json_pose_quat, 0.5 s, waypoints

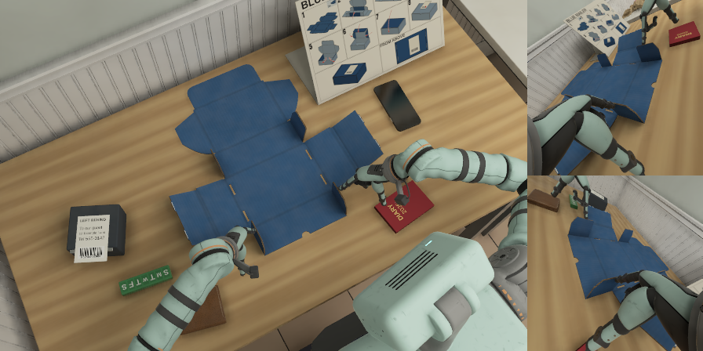R 418 -160 81, -20 11 -97, 84 54 -11, 64, tips 13 -11 103, 25 96 101, 5 37 62. L 426 158 82, -21 -10 -97, -80 58 11, 63, tips 13 11 103, 23 -94 102, 5 -37 62. Base. Camera 80 271 1323, 37 -18 -91, -47 -88 -2
{"right": {"position": [0.418, -0.160, 0.081], "rotation": [0.112, -0.481, -0.869, 0.001], "gripper": 0.064, "thumb": [0.013, -0.011, 0.103], "index": [0.025, 0.096, 0.101], "middle": [0.005, 0.037, 0.062]}, "left": {"position": [0.426, 0.158, 0.082], "rotation": [0.117, 0.457, -0.882, -0.003], "gripper": 0.063, "thumb": [0.013, 0.011, 0.103], "index": [0.023, -0.094, 0.102], "middle": [0.005, -0.037, 0.062]}, "base": [0.000, 0.000, 0.000]}

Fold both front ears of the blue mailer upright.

{"right": {"position": [0.421, -0.122, 0.051], "rotation": [0.104, -0.422, -0.901, 0.005], "gripper": 0.061, "thumb": [0.013, -0.010, 0.103], "index": [0.017, 0.088, 0.105], "middle": [0.005, 0.036, 0.063]}, "left": {"position": [0.428, 0.117, 0.052], "rotation": [0.106, 0.397, -0.912, -0.010], "gripper": 0.061, "thumb": [0.013, 0.010, 0.103], "index": [0.016, -0.090, 0.104], "middle": [0.005, -0.036, 0.063]}, "base": [0.000, 0.000, 0.001]}
